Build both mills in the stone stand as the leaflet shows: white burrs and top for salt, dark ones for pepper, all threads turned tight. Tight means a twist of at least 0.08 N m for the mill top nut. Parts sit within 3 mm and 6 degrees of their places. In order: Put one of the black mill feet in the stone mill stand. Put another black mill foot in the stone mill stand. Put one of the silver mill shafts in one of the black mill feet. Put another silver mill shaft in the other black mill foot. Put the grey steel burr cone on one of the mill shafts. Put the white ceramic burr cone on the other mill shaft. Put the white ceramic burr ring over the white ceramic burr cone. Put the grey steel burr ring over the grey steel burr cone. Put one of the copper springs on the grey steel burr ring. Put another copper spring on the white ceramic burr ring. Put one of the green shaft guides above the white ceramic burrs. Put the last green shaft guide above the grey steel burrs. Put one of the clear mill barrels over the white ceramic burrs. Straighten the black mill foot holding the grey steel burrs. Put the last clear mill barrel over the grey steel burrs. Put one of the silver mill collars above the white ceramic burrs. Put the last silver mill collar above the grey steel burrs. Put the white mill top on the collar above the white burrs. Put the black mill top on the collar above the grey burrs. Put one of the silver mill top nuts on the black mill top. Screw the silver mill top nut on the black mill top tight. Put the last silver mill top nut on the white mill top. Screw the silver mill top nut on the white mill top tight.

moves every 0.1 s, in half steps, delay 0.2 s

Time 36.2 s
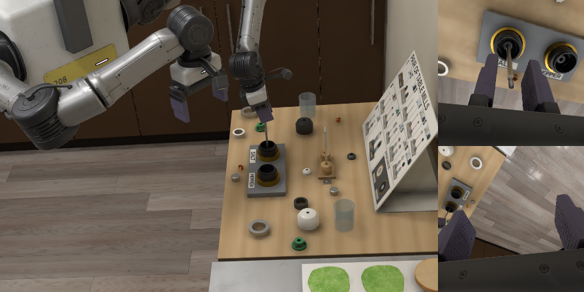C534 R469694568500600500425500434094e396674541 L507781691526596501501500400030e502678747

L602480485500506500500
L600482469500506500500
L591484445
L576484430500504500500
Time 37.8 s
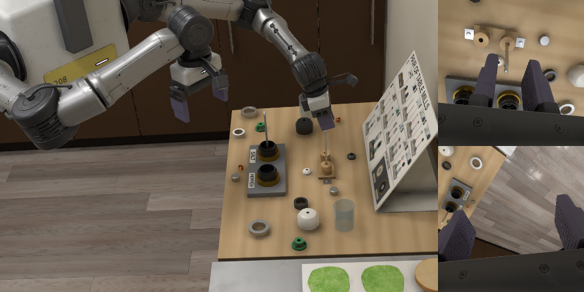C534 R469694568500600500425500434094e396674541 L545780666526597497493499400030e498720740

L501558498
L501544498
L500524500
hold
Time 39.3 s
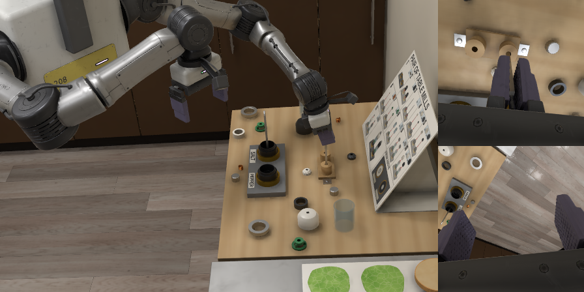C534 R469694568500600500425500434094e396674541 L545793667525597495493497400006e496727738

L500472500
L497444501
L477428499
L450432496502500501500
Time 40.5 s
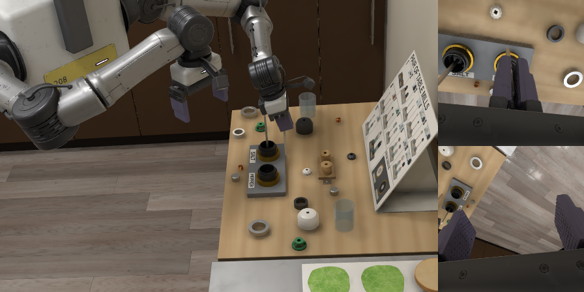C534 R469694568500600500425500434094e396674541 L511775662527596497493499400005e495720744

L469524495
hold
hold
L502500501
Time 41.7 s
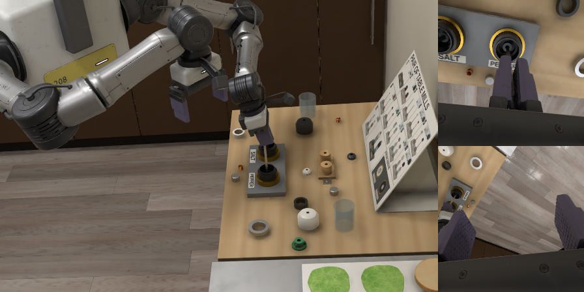C534 R469694568500600500425500434094e396674541 L502786661526596498493500400005e491729743

L500520500
L500514500
hold
hold
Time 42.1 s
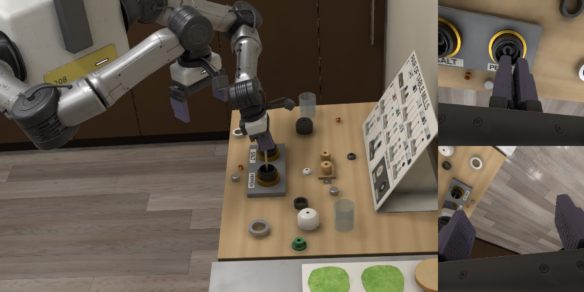C534 R469694568500600500425500434094e396674541 L502790661526597498493500400005e490731742

L500500500
hold
hold
hold
L500500500500500500538
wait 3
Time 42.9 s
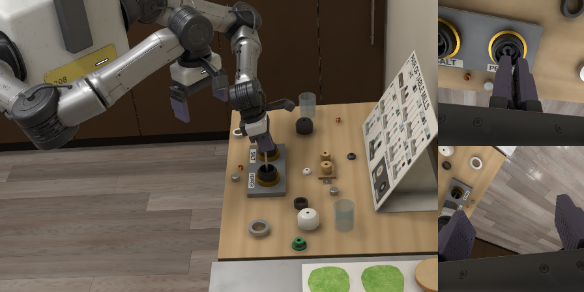C534 R469694568500600500425500434094e396674541 L502790661526597498493500400005e490731742

hold
hold
hold
hold
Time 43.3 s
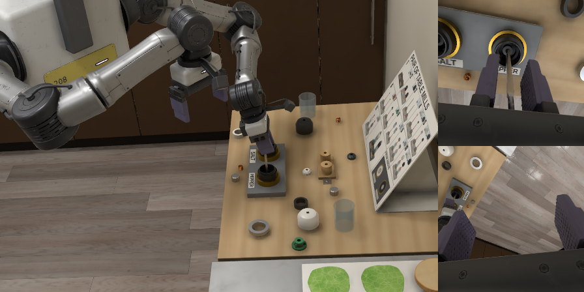C534 R469694568500600500425500434094e396674541 L502790661526597498493500400038e490731742

L497490501
L491468501
L502450501502500496500
L538454497500502489500
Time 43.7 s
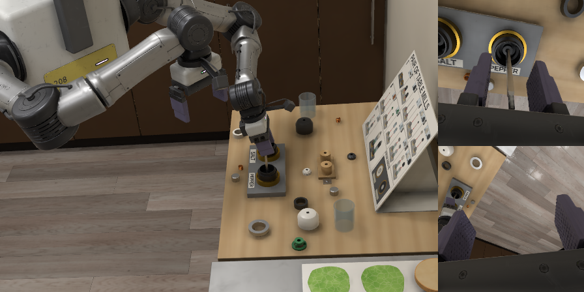C534 R469694568500600500425500434094e396674541 L502788661526597498493500400043e491729743

L578470496498506484500
L603488494497508481500
L610500497498506480500
L610512504498506480500
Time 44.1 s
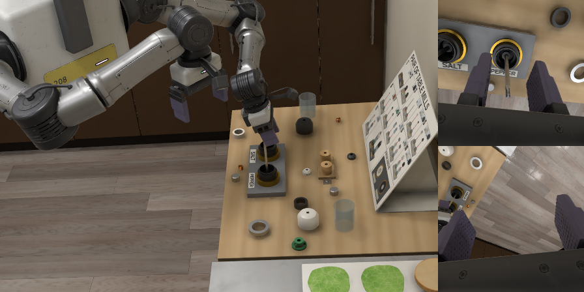C534 R469694568500600500425500434094e396674541 L512780660534594497490500400043e495723743

L607522514498508480500
L602532526498508480500e497496507
L594540538496506479500
L583550549495506481500
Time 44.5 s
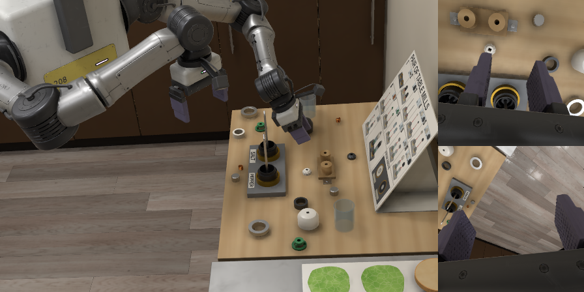C534 R469694568500600500425500434094e396674541 L534783662546588494486501401043e496722742

L578554556495508481500
L570558560496508479500
L565562563496508479500
L563564562495506481500
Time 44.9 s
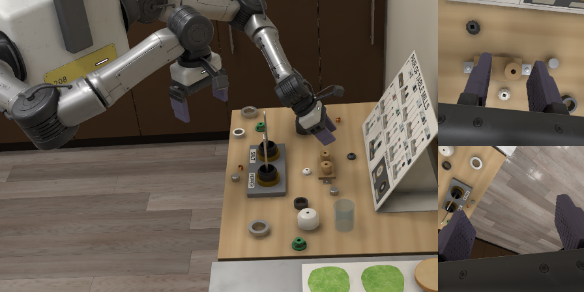C534 R469694568500600500425500434094e396674541 L551793672558581489481500402043e494721745

L562560553495506482500
L554554532495504487500
L540544513497502492500
L520524500500502496500
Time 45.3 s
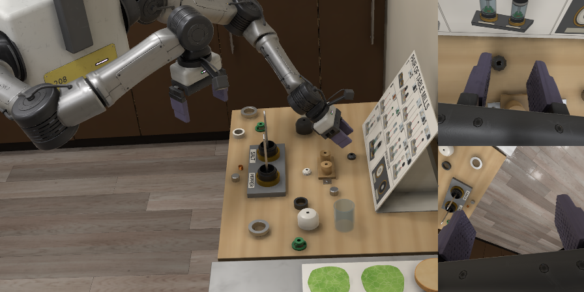C534 R469694568500600500425500434094e396674541 L564805684567572484477500403043e491728744

L505508498
hold
hold
hold
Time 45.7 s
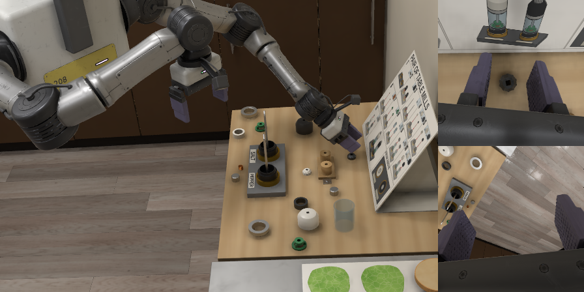C534 R469694568500600500425500434094e396674541 L568810684569570483475500403043e490731742

L498504499500506500500
L499508497500516500500
L497512497500524500500
L498512495499530502500
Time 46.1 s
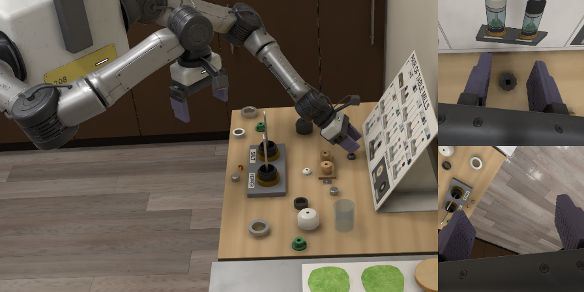C534 R469694568500600500425500434094e396674541 L568811684568571480471501404043e490731742

L495512496499532502500
L498512495500532500500
L495516496500532500500
L497516497500532500500
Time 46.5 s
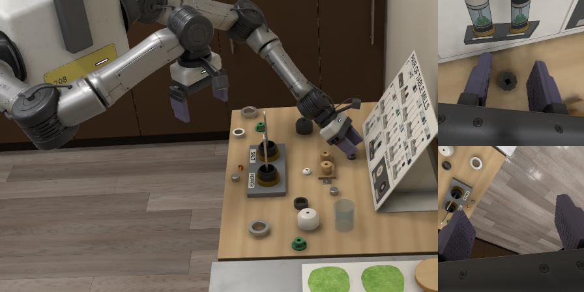C534 R469694568500600500425500434094e396674541 L567813683561571465451500413043e493728741

L499520497500522500500
L499526497500512500500
L496522498
hold
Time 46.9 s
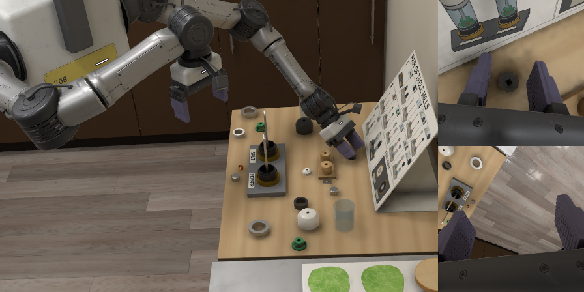C534 R469694568500600500425500434094e396674541 L567818682555571456437500422043e495728738

hold
hold
L500502500500500500471
hold
L500500500
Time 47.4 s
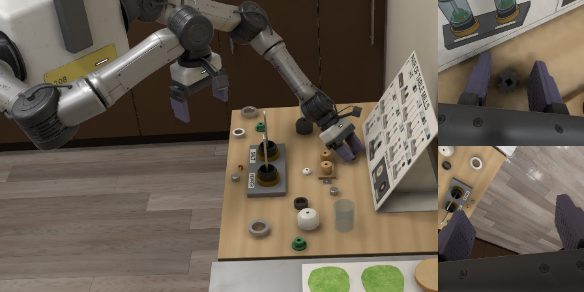C534 R469694568500600500425500434094e396674541 L567819682555571455437500422044e495729738

hold
hold
hold
L500496500
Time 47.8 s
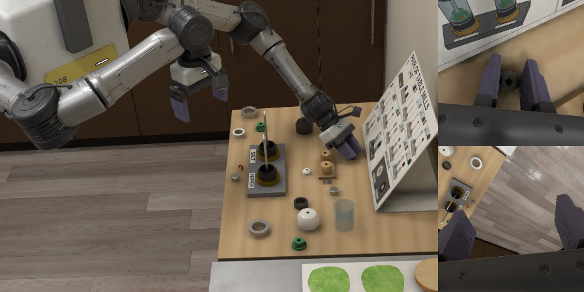C534 R469694568500600500425500434094e396674541 L567819682555571455437500423024e495729738

L498476499
L496450500
L485426504
L470416504
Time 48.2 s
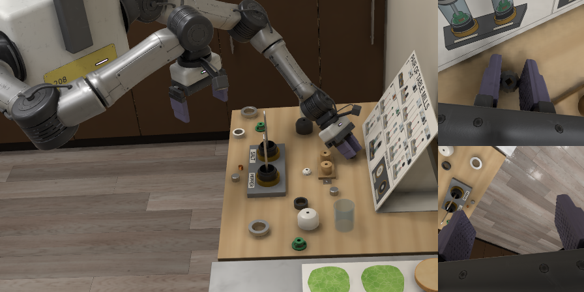C534 R469694568500600500425500434094e396674541 L566814682555571456437500422024e495725741

L457412503e494426554
L454412502e495422548
L461422500
L470440500
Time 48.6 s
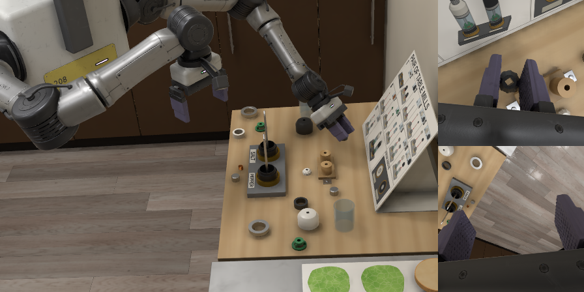C534 R469694568500600500425500434094e396674541 L559796683555571456437500422024e494709751

L483466499
L492488499
hold
hold
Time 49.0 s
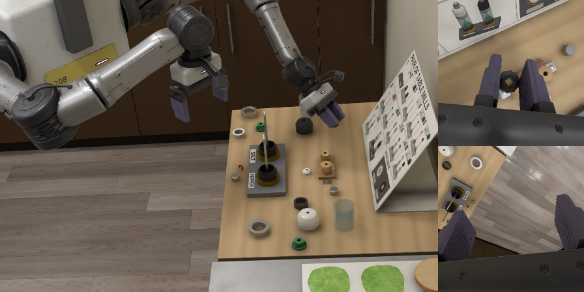C534 R469694568500600500425500434094e396674541 L554788683555571456437500422024e495700754

L502500501
R500492500e500492500 L502492501e500492500
R500478500e500478500 L500478500e500478500
R500460500e500462500 L500460500e500460500
R500448500e500450500 L500448500e502446501
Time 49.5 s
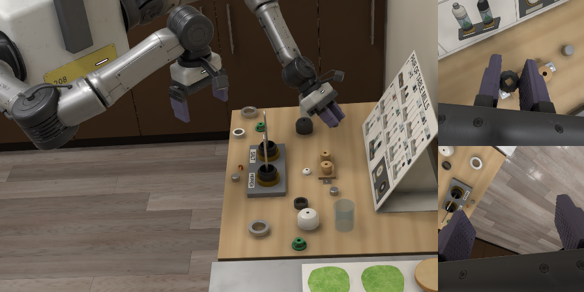C534 R469693568500600500425500434094e396672541 L554787683555571455437500422024e495698754

R500446500e502448501 L500446500e503442499
R500448500e502450501 L500448500e503444499
R500452500e502452501 L500452500e500450500
R500452500e500452500 L500452500e499452502
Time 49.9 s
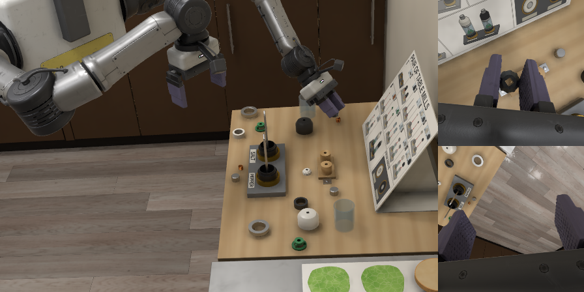C534 R469683568500600500425500434094e396662541 L554777683555571455437500422024e496687753

R500458500e500456500 L500458500e499458502
R500462500e500460500 L500462500e500462500
R500466500e500464500 L500466500e497468501
R500476500e499472497 L500476500e495480502
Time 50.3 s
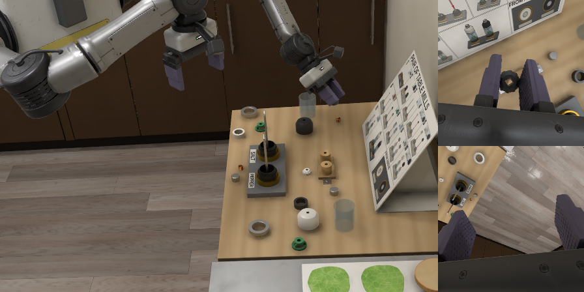C534 R469673568500600500425500434094e396653541 L554767683555571455437500422024e496678753

hold
R500500500
hold
hold
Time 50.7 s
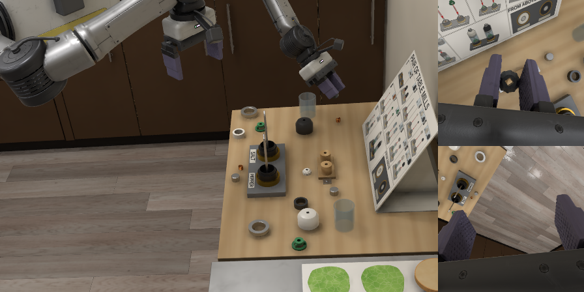C534 R469669568500600500425500434094e396649541 L554763683555571455437500422024e495676754

hold
L473502493
L444506484500502500500
L414510476500506500500
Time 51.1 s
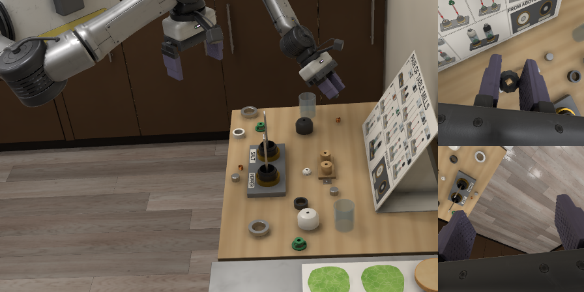C534 R469669568500600500425500434094e396649541 L554763683555571455437500422024e495676754

L402510471500508500500
L394510468500508500500e470532520
L394512468499506502500e465540520
L393514469499506502500
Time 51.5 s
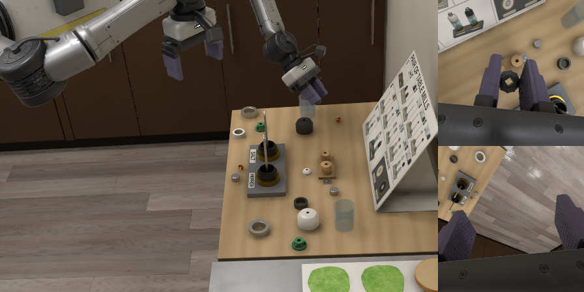C534 R469669568500600500425500434094e396649541 L536765677553571454434501425024e490680757

L394512468498508499500
L392512467500508500500
L396512468500508500500
L410510472500506500500
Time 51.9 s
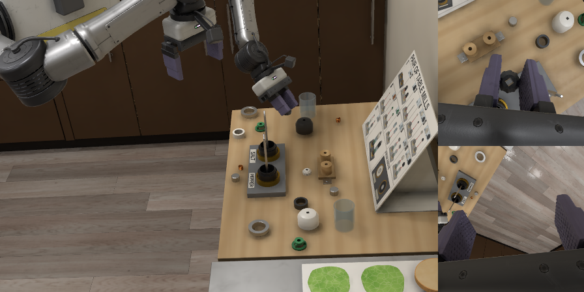C534 R469669568500600500425500434094e396649541 L514768671551571451430500428024e483690760

L428508480500506500500
L459504489
hold
L500500500
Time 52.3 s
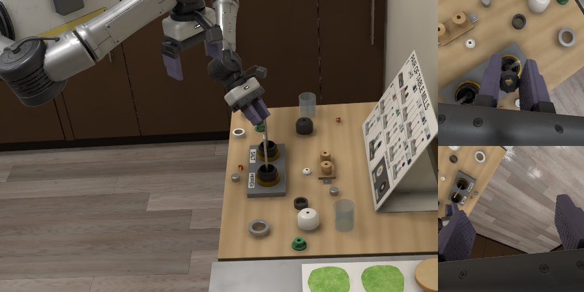C534 R469669568500600500425500434094e396649541 L497770665549571449427500431024e477698761

hold
L501500498
L513504486499502502500
L523506473
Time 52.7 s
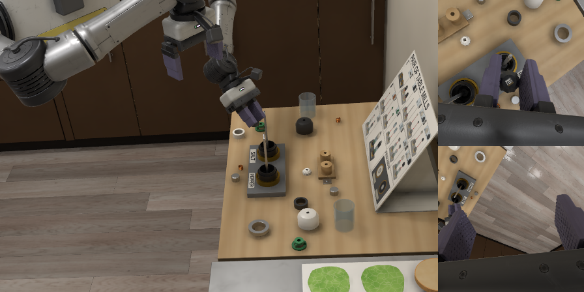C534 R469669568500600500425500434094e396649541 L497770665549571449427500432024e477698761

L529506467500504500500
L525508472500504500500
L516514483
L505518493
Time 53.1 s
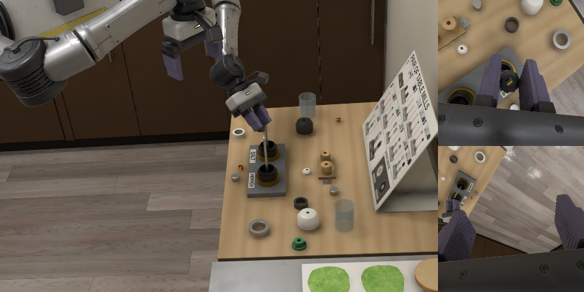C534 R469669568500600500425500434094e396649541 L502771659547571447426500433024e480701756

L498520499
L499520502e483520499
L500522500
L498522499
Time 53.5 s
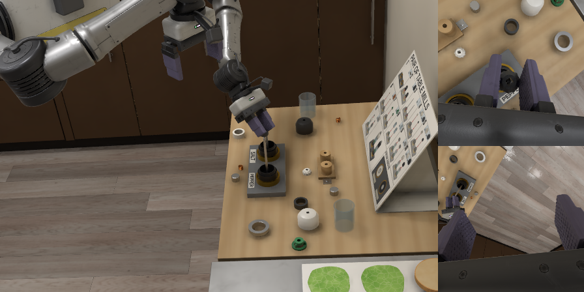C534 R469669568500600500425500434094e396649541 L503775659547571447425500433024e478705755

L500524500
L500530500
L499548502
L500568500
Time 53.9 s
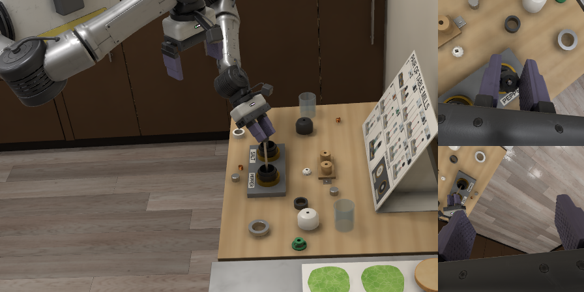C534 R469669568500600500425500434094e396649541 L502781659547571447425500433024e475709755

L500582500
L498588499
L497576501
L499556502
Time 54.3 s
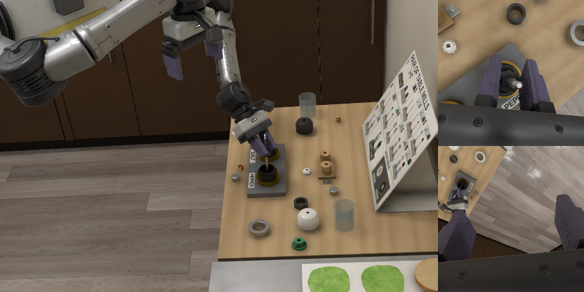C534 R469669568500600500425500434094e396649541 L502796658547571447425500434024e469719750

L499530502
L500512500
hold
hold
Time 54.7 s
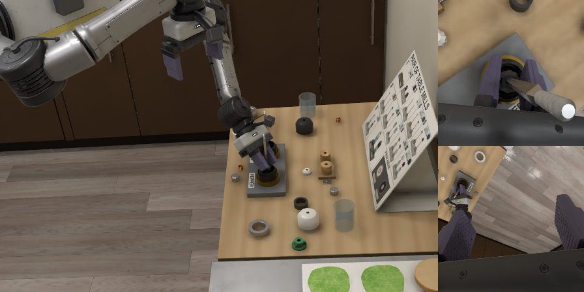C534 R469669568500600500425500434094e396649541 L502804659547571447425500433024e465723747

hold
L500498500500500500519
hold
hold
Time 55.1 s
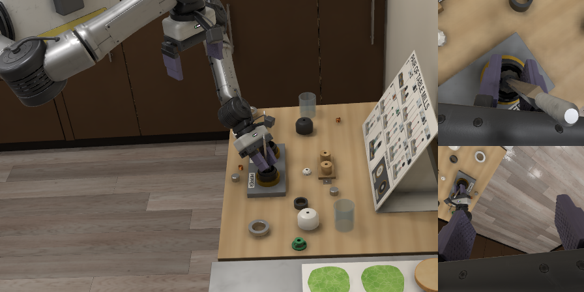C534 R469669568500600500425500434094e396649541 L502804658547571447425500433024e465723747

hold
hold
hold
hold
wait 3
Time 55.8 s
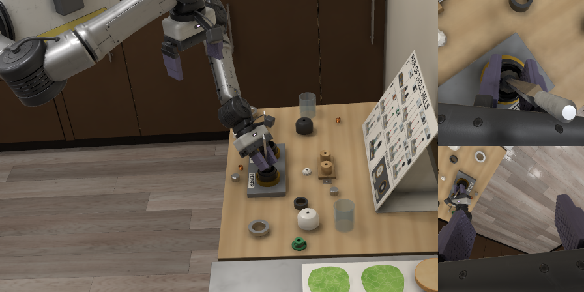C534 R469669568500600500425500434094e396649541 L502804658547571447425500433032e465723747

L498498504
L487478516
L471460533
L445454552e466462559
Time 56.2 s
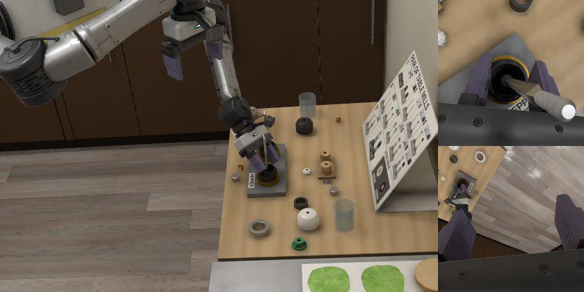C534 R469669568500600500425500434094e396649541 L502804659547571447425500433043e465722749

L424462561e446464566
L405470564e431464564
L405476564e425466559
L417480556e425470548
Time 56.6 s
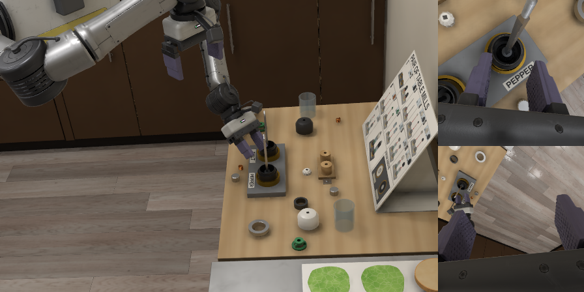C534 R469669568500600500425500434094e396649541 L489795669546571447425500434043e456714761

L433486545
L461492525
L485498509
hold
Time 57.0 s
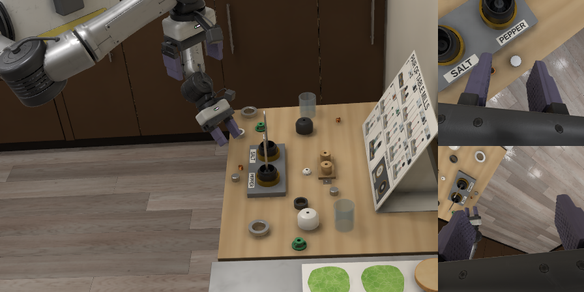C534 R469669568500600500425500434094e396649541 L474791680547571447425500433043e444709769

hold
B499500499
B495505490
B488513473
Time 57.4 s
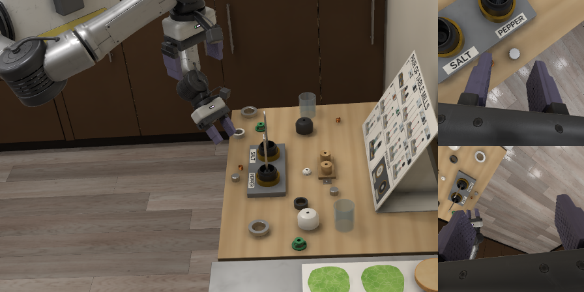C534 R469669568500600500425500434094e396649541 L473791680547571447425500433043e443709769

B478522454
B471527441
L498500504 B468528437
B469525440
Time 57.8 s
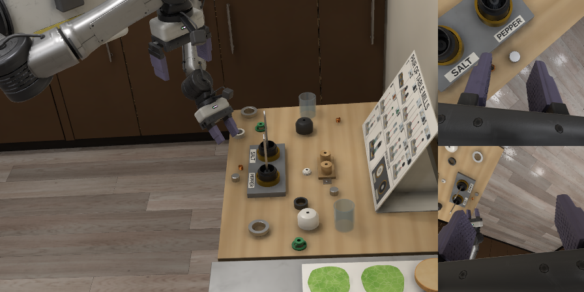C534 R458669568500600500418500443094e383649550 L475791680541571442418500442043e456709772

B474519451
B482512468
hold
hold
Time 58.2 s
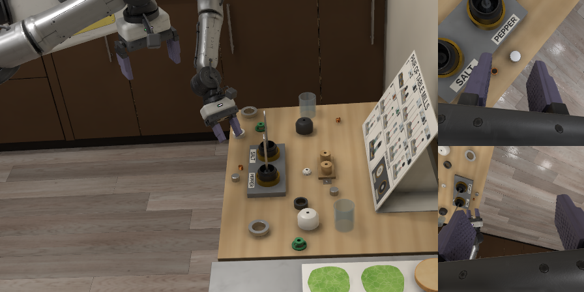C534 R444669572500600500411500455094e367649564 L476791680532571437411500454043e470709773

hold
hold
hold
hold
